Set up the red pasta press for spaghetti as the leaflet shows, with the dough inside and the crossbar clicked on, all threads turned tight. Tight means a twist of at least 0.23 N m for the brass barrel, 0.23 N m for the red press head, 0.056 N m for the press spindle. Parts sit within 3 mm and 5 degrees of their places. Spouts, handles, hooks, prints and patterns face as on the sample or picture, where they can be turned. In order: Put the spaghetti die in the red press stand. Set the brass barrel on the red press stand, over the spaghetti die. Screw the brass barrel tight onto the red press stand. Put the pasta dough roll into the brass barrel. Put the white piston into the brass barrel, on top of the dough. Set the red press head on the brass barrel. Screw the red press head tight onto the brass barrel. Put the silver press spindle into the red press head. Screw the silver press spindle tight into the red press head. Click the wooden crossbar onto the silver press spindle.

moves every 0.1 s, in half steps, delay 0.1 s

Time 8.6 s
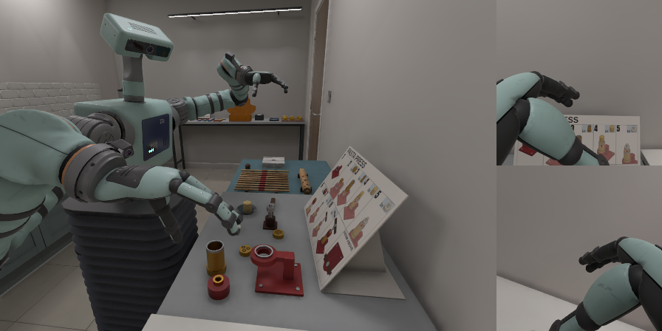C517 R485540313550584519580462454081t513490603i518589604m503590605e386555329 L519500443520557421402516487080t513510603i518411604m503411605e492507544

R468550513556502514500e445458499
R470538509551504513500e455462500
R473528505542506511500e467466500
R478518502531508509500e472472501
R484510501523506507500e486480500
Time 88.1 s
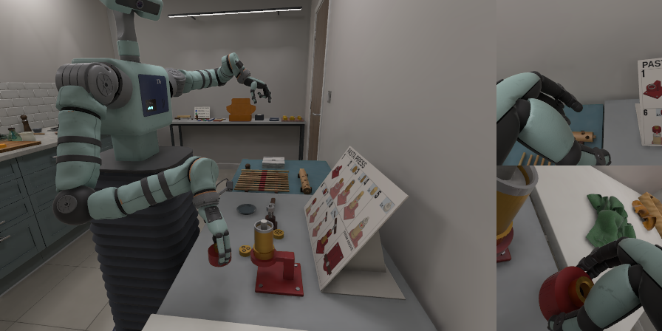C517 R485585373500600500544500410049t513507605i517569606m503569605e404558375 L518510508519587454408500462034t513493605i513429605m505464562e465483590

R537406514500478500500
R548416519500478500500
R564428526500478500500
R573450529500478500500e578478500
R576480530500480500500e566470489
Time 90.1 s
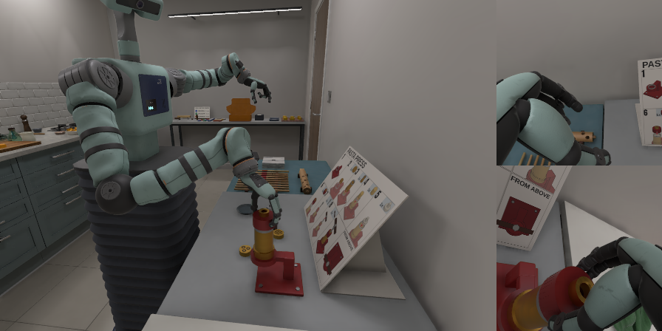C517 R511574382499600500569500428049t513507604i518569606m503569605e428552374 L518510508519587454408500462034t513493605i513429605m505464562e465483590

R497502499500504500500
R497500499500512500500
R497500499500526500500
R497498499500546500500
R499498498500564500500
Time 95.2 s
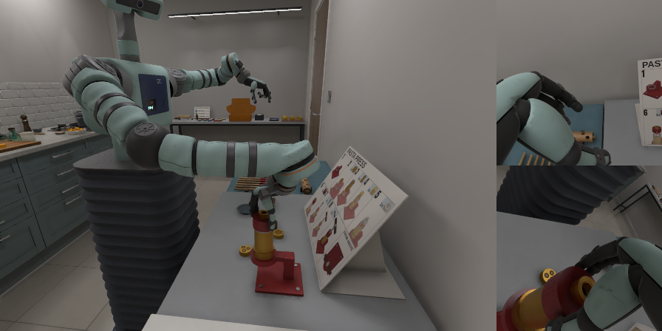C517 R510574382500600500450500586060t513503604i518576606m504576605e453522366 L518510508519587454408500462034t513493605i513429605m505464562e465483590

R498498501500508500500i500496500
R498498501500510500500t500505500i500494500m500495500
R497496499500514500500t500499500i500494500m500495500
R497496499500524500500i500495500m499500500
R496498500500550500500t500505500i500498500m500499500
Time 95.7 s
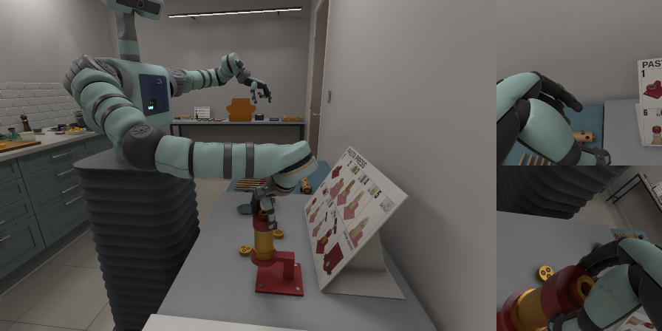C517 R510574382499600500462499592052t512506604i518570605m504571605e451523364 L518510508518587454408500462034t513493605i513429605m505464562e465483590

R498498501500576500500t501513500i500494500m500496500
R497498499500594500500t501520498i499489499m500494499
R497498499500602500500t501520498i499488499m500493499
R498498501499604498500t501520497i499486498m500492498
R498498501499606498500e422518474
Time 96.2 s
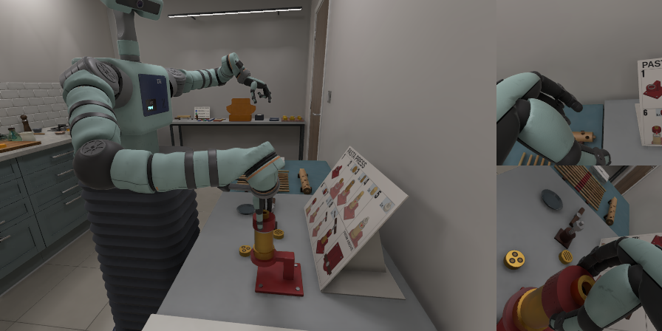C517 R510575382499600500545501589049t512509605i518570605m503571605e431528353 L518510508519587454407500462034t513493605i513429605m505464562e465483590

R500498500501606497500
R500498500501604497500m500491499
R500498500502604499500e469522503
R500498500500606500500
R499498498499606498500
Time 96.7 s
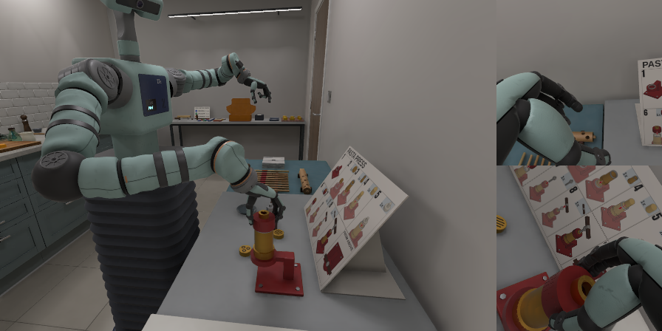C517 R511575383499600501599501511048t513509605i518569605m503571605e420534352 L518510508518587454408500462034t513493605i513429605m505464562e465483590

R499498498499606498500
R499498498498606501500
R499498498498606501500e547568593
R499498498497606499500
R498496497497608499500
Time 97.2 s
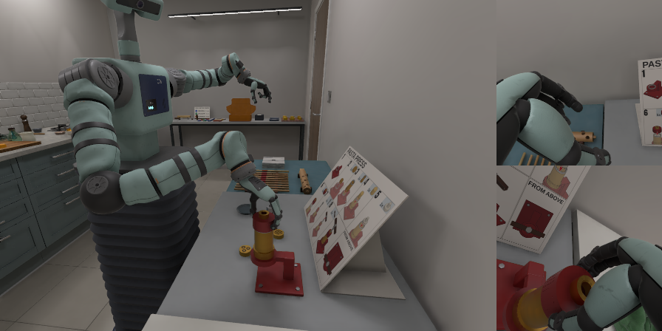C517 R511575383501600501563500423048t513509605i518569605m503570605e429551373 L518510508519587454408500462034t513493605i513429605m505464562e465483590

R498496497498608501500
R498496497497606502500
R498494497497606502500i499489499m501494499
R496496500499602503500
R494498502499586503500e567454583
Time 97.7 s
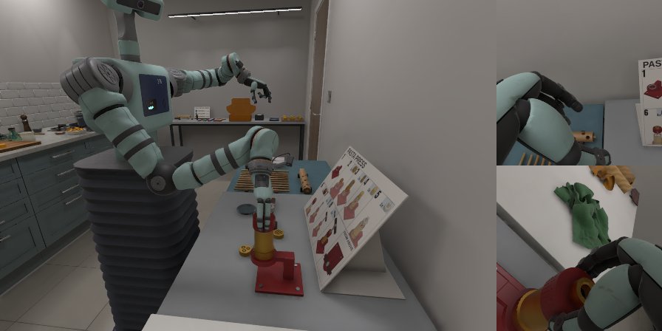C517 R511575382502600501469501405049t512507604i518568605m503569605e447553411 L518510508519587454408500462034t513493605i513429605m505464562e465483590

R496496500498566504500
R496496500498536501500
R497496502
hold
hold
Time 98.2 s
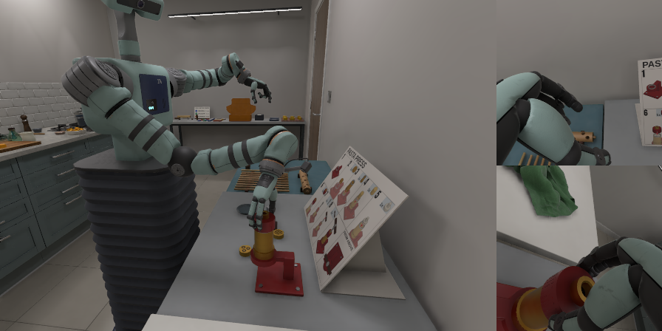C517 R511575382501600500441500419049t513508604i518569605m504570605e453547418 L518510508519587454407500462034t513493605i513429605m505464562e465483590

Rt500516498i500491499m500495499
R497496502501496502500t500505500i500497500m500498500
R497496502501492502500t500499500i500501500m500501500
R498496501500488500500t500498500m500501500
R497496499500476500500t499498500i499501500m500502500
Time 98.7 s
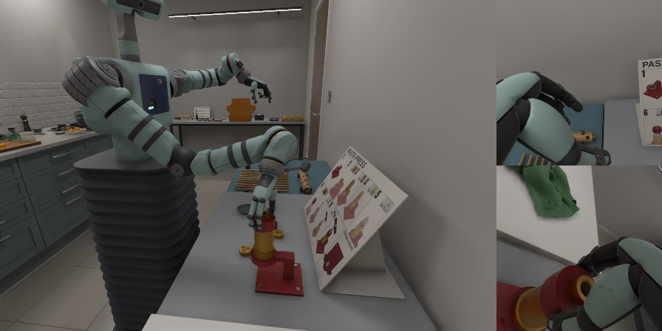C517 R511575382500600500445500417052t514507605i518571605m504571606e453548417 L518510508518587454408500462034t513493605i513429605m505464562e465483590

R497496499500462500500t499498500i500502500m500502500
R498498501500442500500t499495500i500506500m500505500
R500498500502424499500t499496500e447538434
R499498498502412499500t500498500
R497498499500404500500i500501500
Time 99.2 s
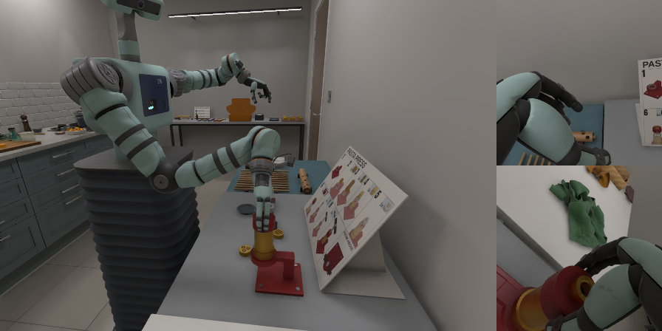C517 R512575382501600499501499400062t513502605i518576605m504576606e440556402 L518510508518587454407499462034t513493605i513429605m505464562e465483590

R496500500501400502500
R496498500503400501500e441472358
R496498500503400501500
R496498500503402501500
R497496499503402501500
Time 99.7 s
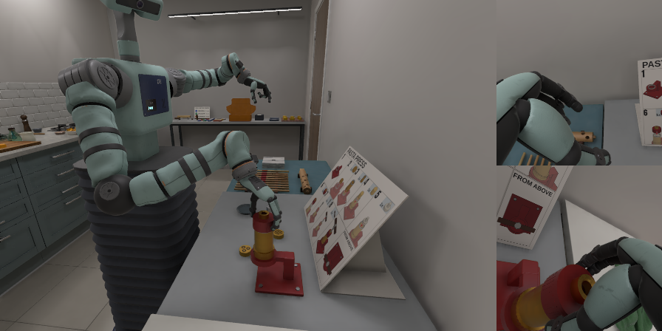C517 R511575383500600499581500442062t513502605i518577605m504576606e425549368 L518510508519587454407500462034t513493605i513429605m505464562e465483590

R497494499504400500500
R497494499503400498500
R498494497503402498500
R500494496502402499500
R500492496502402499500e522462482
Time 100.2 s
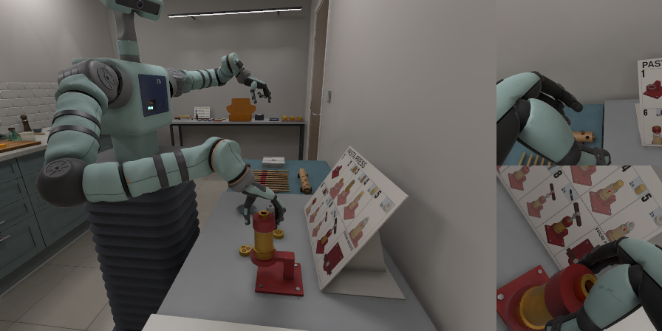C517 R510575383499600499595501531062t513502605i518577605m504576606e420533351 L518510508519587454408500462034t513493605i513429605m505464562e465483590

R501494497502402499500e535480499
R502494499503402501500
R500494500503402501500
R499494498502400499500
R499494498502400499500
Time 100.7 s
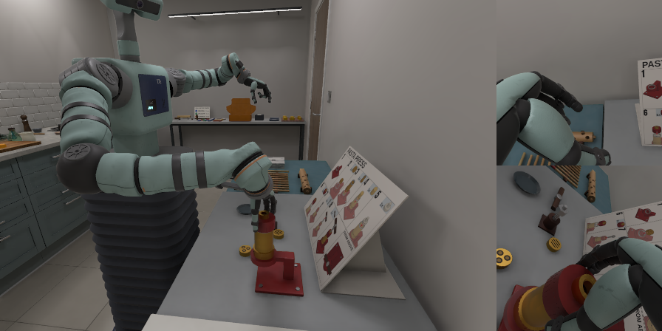C517 R510575382499600500531500595062t513502605i518577605m504576606e434528354 L518510508519587454408500462034t513493605i513429605m505464562e465483590

R498494501500402500500
R498494501500402500500
R499496498498404501500
R500496500497418499500
R500496500497436499500
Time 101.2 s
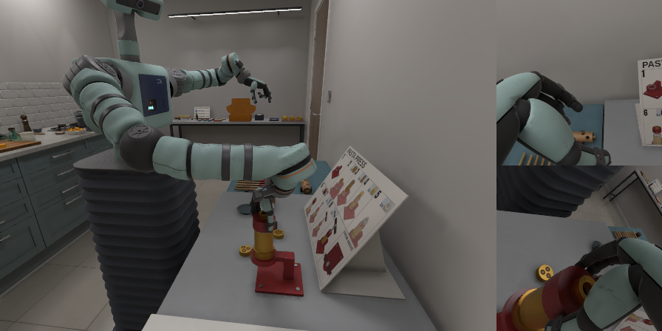C517 R510575382500600501446499584062t513502605i518577605m504576606e454522366 L518510508519587454408500462034t513493605i513429605m505464562e465483590

R497496499498464501500
hold
hold
R497496499
Rt500503500i500497500m500497500
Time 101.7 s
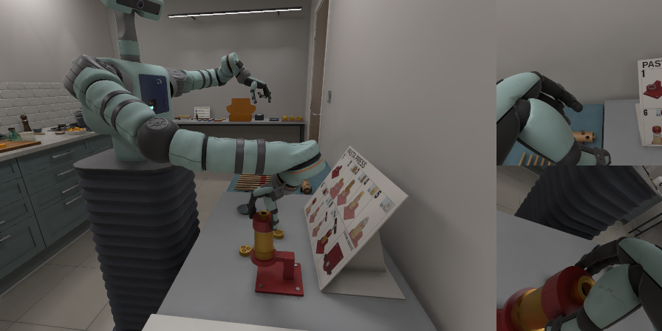C517 R510575382499600500434499575062t513502605i518577605m504576606e457520369 L518510508519587454408500462034t513493605i513429605m505464562e465483590

R498496501500502500500t500505500i500495500m500495500
R498498501500504500500
R498498501499506498500t500505500i500495500m500495500
R496496500499510498500t500504500i500495500m500495500
R496496500500516500500t499500500i500499500m500498500
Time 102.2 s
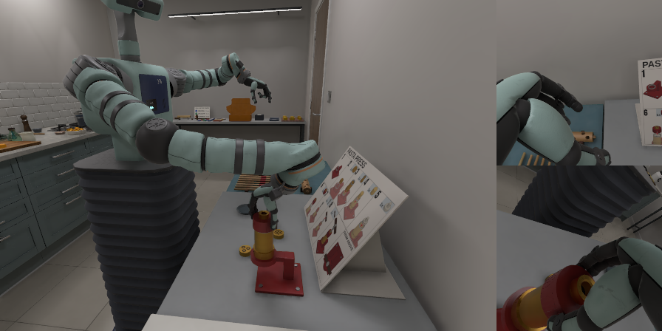C517 R510575382500600500437500578052t513507605i518571605m504571606e456521368 L518510508518587454408500462034t513493605i513429605m505464562e465483590

R497498499500524500500t500507500i499496500m500498499
R497498499500550500500t501515499i499492500m500496499
R498498501500576500500t502521498i499488499m500494499
R497498502500590500500m500493499
R497498502502596499500t501520497i499487498m500492498
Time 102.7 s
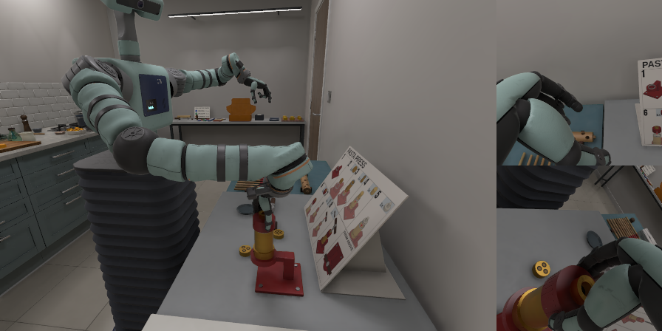C517 R510575382499600499487501599049t513509605i518570606m504571605e445525359 L518510508518587454407500462034t513493605i513429605m505464562e465483590

R498498501502600499500
R498498501500600500500m500492499
R498498501499600498500
R498498501501600497500
R500498500502600499500
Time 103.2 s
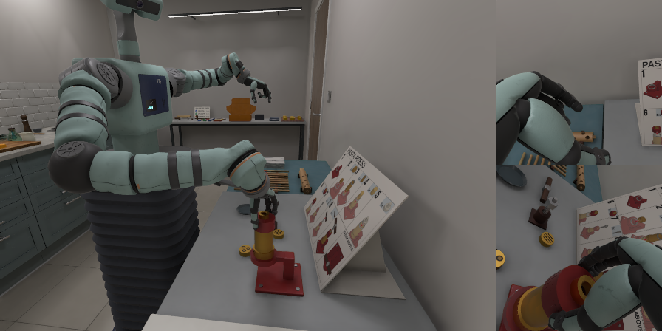C517 R510575383499600500573501568048t513509605i518570605m503571605e424528350 L518510508519587454408500462034t513493605i513429605m505464562e465483590

R500498500500600500500
R498498501499598498500e483528511
R500498500499600498500
R499498498500602500500
R499498498500602500500
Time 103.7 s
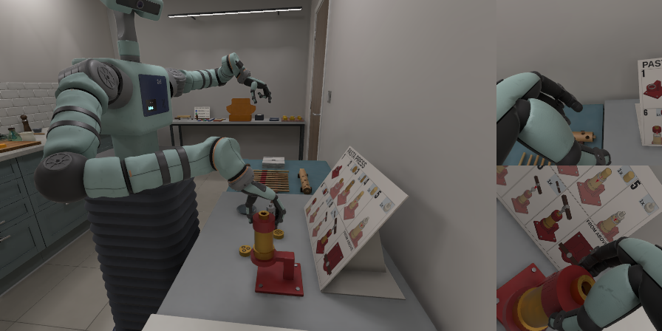C517 R511575383500600501598500481048t514509605i518570605m503571605e421535353 L518510508518587454408500462034t513493605i513429605m505464562e465483590

R499498498499600498500
R499498498497600499500
R499496498498600501500
R501496497500600500500t498519497i500487499
R501496497500600500500e556548652
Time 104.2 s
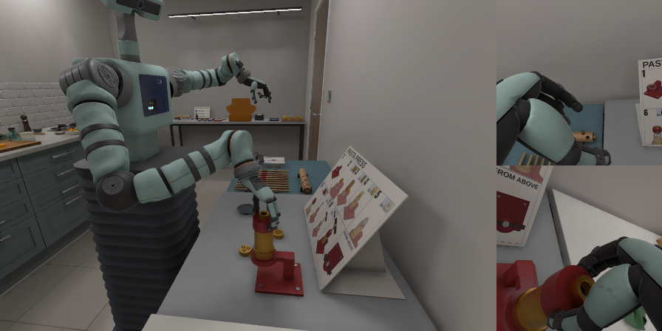C517 R511575382501600501541500409049t514508605i518569605m503570605e433552378 L518510508518587454408500462034t513493605i513429605m505464562e465483590

R498494497498600501500
R496496498498600501500t501522497i499490499m500494499e568496656
R494498499498598501500
R496496500498582501500e563458585
R496496500498562501500
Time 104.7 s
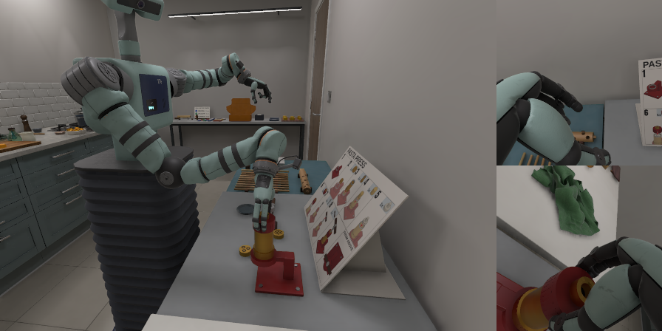C517 R511575382501600500454500411049t513508605i518569605m503570606e450550414 L518510508518587454408499462034t513493605i513429605m505464562e465483590

R496496500498534501500
R496496500500512500500
hold
hold
R497496499500496500500t500516498i499491499m500495499
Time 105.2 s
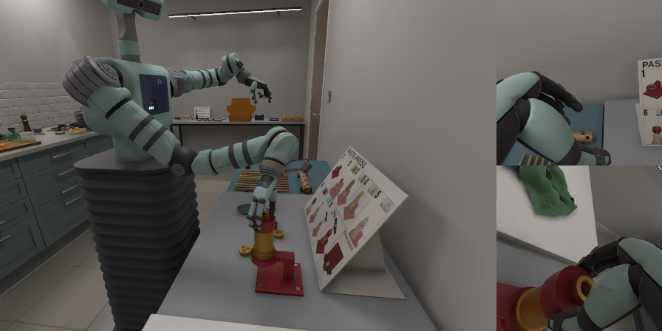C517 R511575382500600499441499419049t514508605i518569605m503570606e453547418 L518510508518587454408500462034t513493605i513429605m505464562e465483590

R497496499500494500500t500505500i500497500m500498500
R497496499502494499500t500499500i500501500m500501500
R498496501502490499500t499499500i500501500m500502500
R500496500502476499500t499498500i500502500m500502500
R499498498500462500500t499498500i500502500m500502500
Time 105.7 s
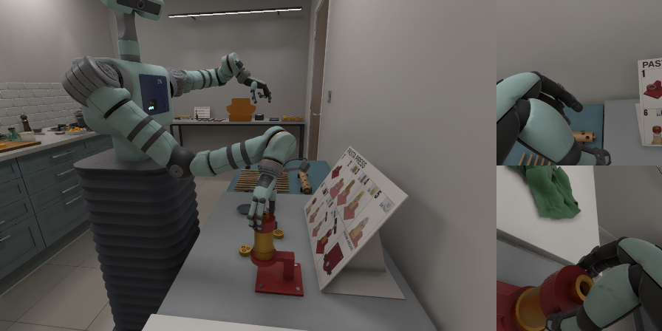C517 R511575382500600500450500414053t514506605i518572605m503572606e451549416 L518510508519587454408500462034t513493605i513429605m505464562e465483590

R499498498500442500500t499495500i500505500m500505500
R499498498502424499500t499496500e446536433
R499498498502412499500t499498500
R498498501502404499500
R496500500502400499500
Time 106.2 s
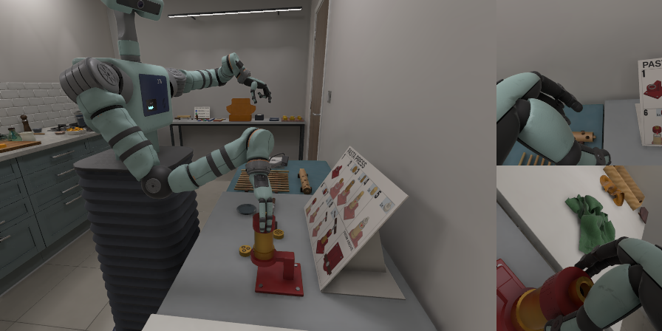C517 R511575382501600499519499402062t513502605i518576605m503576606e437557395 L518510508518587454407500462034t513493605i513429605m505464562e465483590

R496498500503398501500e441470355
R496498500503400501500
R497498499503400501500
R497496499503398501500
R496496500503400501500
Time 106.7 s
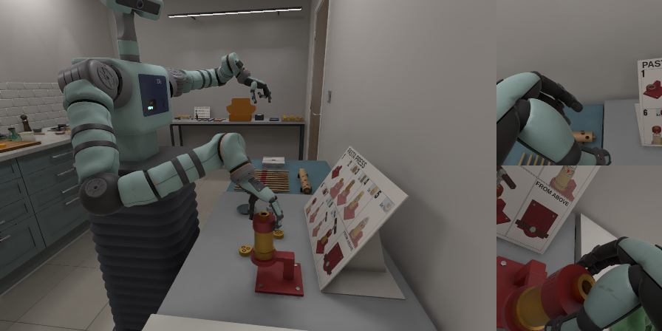C517 R511576383500600499591500459062t513502605i518576605m503577606e422545362 L518510508518587454407500462034t513493605i513429605m505464562e465483590

R497494499504400500500
R499494498503400498500
R501492497503400498500
R500492496503402498500e522464482
R500492496503402498500e536482501
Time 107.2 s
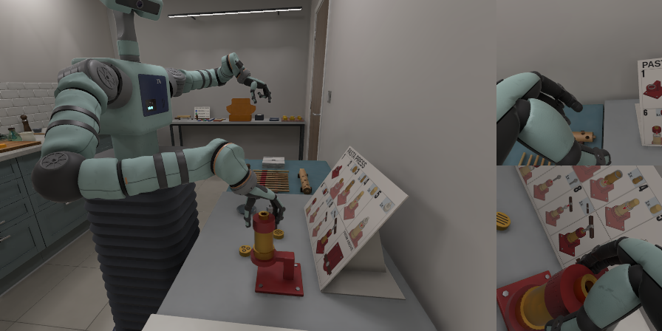C517 R510576383499600500587501549062t513502605i518576605m503577606e421531350 L518510508519587454408500462034t513493605i513429605m505464562e465483590

R501494497502400499500e554490513
R500494500502400499500
R498494501502402499500
R500494500500402500500
R500494500500400500500
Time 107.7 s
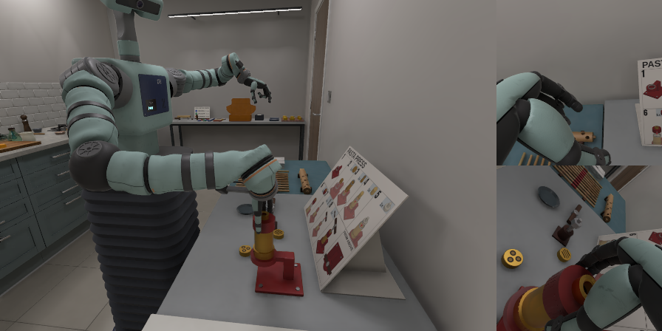C517 R510576382500600501511499599062t513502605i518576605m503577606e438527356 L518510508519587454408500462034t513493605i513429605m505464562e465483590

R500494500500400500500
R499496498498404501500
R500496500497418499500
R498494501497436499500
R497494499497464499500
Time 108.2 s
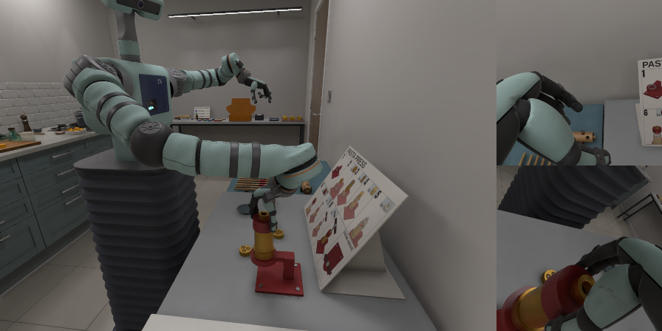C517 R510575382500600501436499576062t513502605i518576605m503577606e457521369 L518510508518587454408500462034t513493605i513429605m505464562e465483590

hold
R497498499498500501500
R497498499
hold
Rt500502500i500498500m500497500
R497496499500502500500t500504500i500496500m500495500
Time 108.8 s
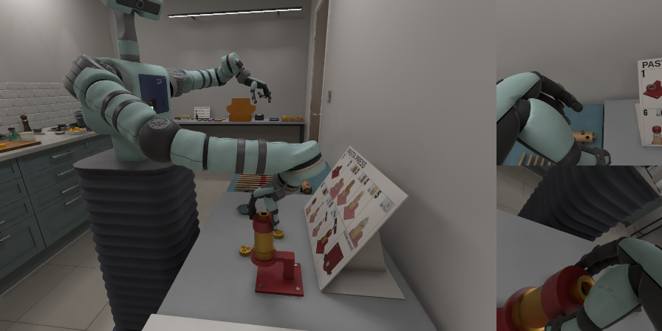C517 R511575382499600500432500573061t513502605i518576605m503576606e458520370 L518510508519587454408500462034t513493605i513429605m505464562e465483590

R496496500500504500500t500504500i500496500
R496498500500506500500t500504500i500495500m500495500
R497498499500510500500t500504500i500495500m500495500
R498496501500516500500t500504500i500495500m500500499
R498496501499524498500t500502500i499499500m500499499
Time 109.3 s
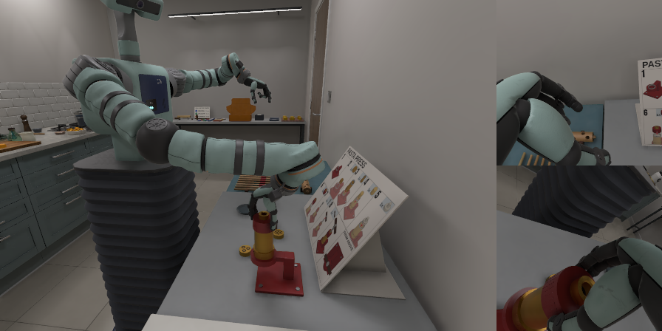C517 R510575382499600500438499579052t513507605i518571605m503571606e456521368 L518510508519587454408500462034t513493605i513429605m505464562e465483590

R498498501500548500500t500510500i499495500m500496499
R497498502500574500500t501517498i499490499m500493499
R497498502500592500500t501519498i499487499m500492499
R496498500502598499500t501520497i499487498
R498498501501600497500i499487498m501492499e415514452
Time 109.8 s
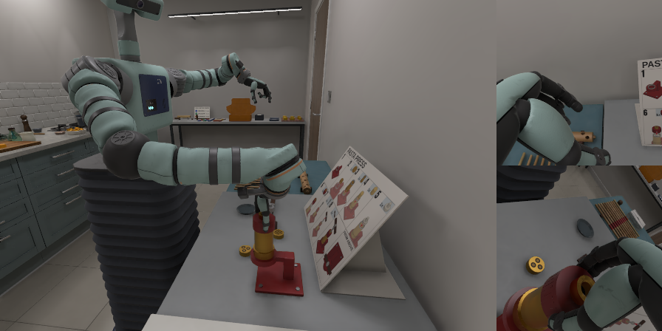C517 R510576382499600500503500600049t513508605i518570605m503570605e441526357 L518510508518587454407500462034t513493605i513429605m505464562e465483590

R498498501499600498500
R498498501500600500500
R498498501502602499500
R498498501501600497500e449502483
R498498501500600500500
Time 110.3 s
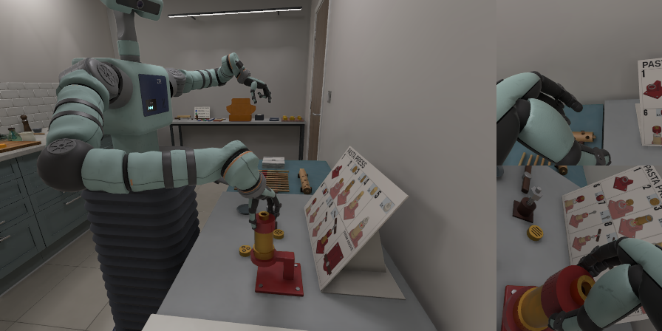C517 R511576383500600500584500555049t513509604i518570605m503571605e422527348 L518510508518587454408500462034t513493605i513429605m505464562e465483590

R498498501500600500500e480528510
R498498501499600498500
R499498498499602498500
R499498498500602500500
R499498498498602501500
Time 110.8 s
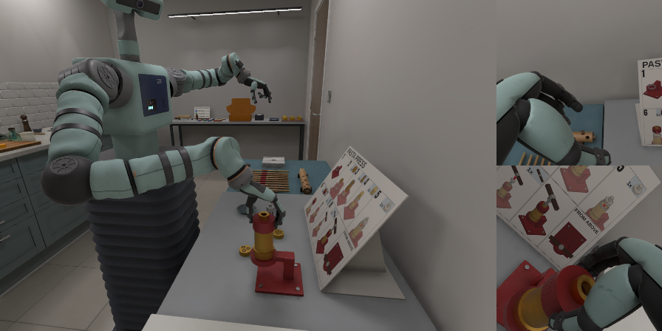C517 R511576383501600502593500464049t513509604i518570605m503571605e422538356 L518510508518587454408500462034t513493605i513429605m505464562e465483590

R499498498497602502500
R499496498497602502500
R499496498497602502500
R500496496497602499500e557554653
R498496497498604501500t509520498i498488499
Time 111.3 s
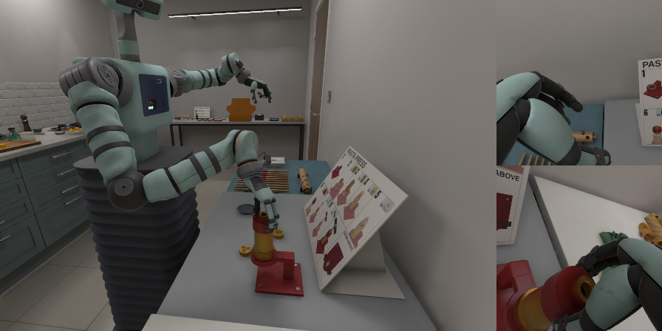C517 R512576382502600501525501403048t505507604i519568605m504569605e436554386 L518510508519587454408500462034t513493605i513429605m505464562e465483590

R496496498498604504500t513521498i498490499m499494499e572500670
R498498501498600504500t517522498
R499500503498584504500t520523498e567456590
R499500503498566504500
R498500501499538503500
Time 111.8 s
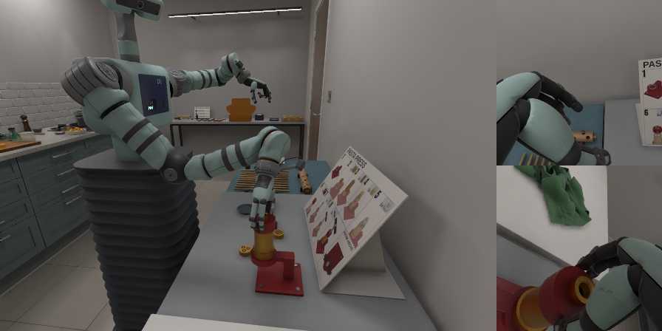C517 R511576382501600500446500416049t509508604i519568605m503569605e452548416 L518510508518587454408499462034t513493605i513429605m505464562e465483590

hold
Rt507520497i498488499m500492499
hold
Rt504515498i498491499m500494499
R497498502t501505500i499497500m500498500
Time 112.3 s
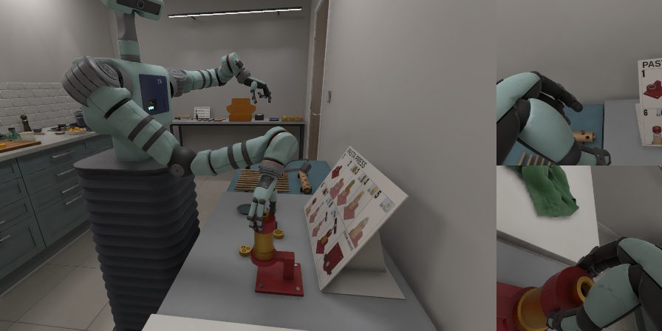C517 R511576382501600499442500419048t515508605i519568605m503570605e453547418 L518510508519587454408500462034t513493605i513429605m505464562e465483590

R497498502501498502500t500499500i500501500m500501500
R497498502501494502500t500499500i500502500m500502500
R497498502500488500500t500499500i500502500m500502500
R498498501500476500500t500498500i500502500m500503500e484516475
R498498501500462500500t499495500i500506500m500505500
R499498498500444500500i499506500
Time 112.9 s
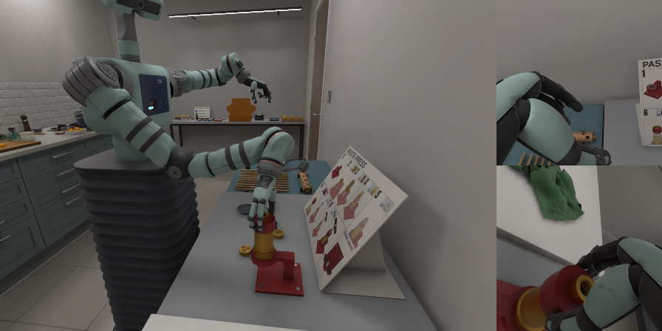C517 R511576382501600499454500411054t515505605i519572605m503573605e449551413 L518510508518587454407500462034t513493605i513429605m505464562e465483590

R497498499501428502500t498497500i499504500e450532444
R496498500501428502500i499501500m500501500
R497496499502438499500t499500500
R497498499502450499500
R499498498500464500500
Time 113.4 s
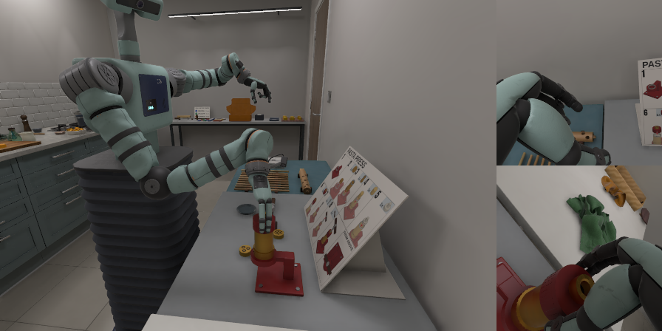C517 R511576382501600499512499401062t513502605i518577605m503576605e437557396 L518510508519587454407500462034t513493605i513429605m505464562e465483590

R499498498500480500500
hold
hold
R498496501
Rt500503500i500498500m500497500
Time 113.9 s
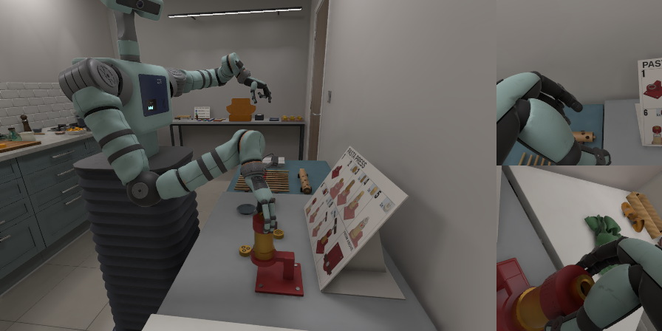C517 R511576382501600499525499403062t513502605i518577605m503576605e435557393 L518510508518587454408500462034t513493605i513429605m505464562e465483590

R497496499500502500500t500505500i500496500m500495500
R499498498500504500500i500496500m500495500
R499498498500506500500t499505500i500496500m500495500
R497498499500510500500t499504500i500496500m500495500
R497498499500516500500t500504500i500495500m500499500
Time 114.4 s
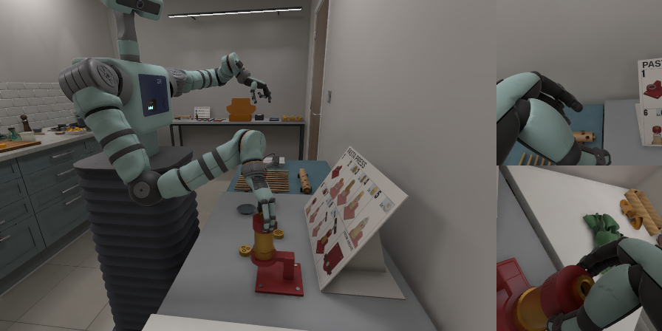C517 R511576382500600499521499402052t513506605i518572605m503571605e436557395 L518510508519587454408500462034t513493605i513429605m505464562e465483590

R497496499502524499500t500499500i500501500
R499496498500550500500t501507500i500496500m500497500
R498496497500574500500t502515499i499492499m500494499
R497498499500576500500t502521498i499488499m500493499e557468575
R498498501498568501500t504521498e553462550
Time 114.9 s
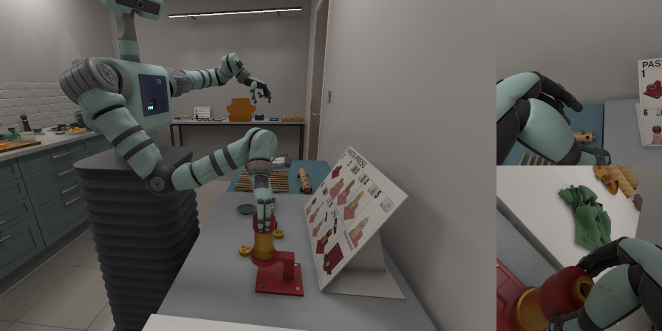C517 R511576382501600501477501403050t510507604i518569605m504570605e446553412 L518510508519587454408500462034t513493605i513429605m505464562e465483590

R497498499498556501500t505520498i499488499m500491499
R494498499498544501500t508519498e535470525
R493498500498528501500t511519497m500490498
Rt513520497
hold
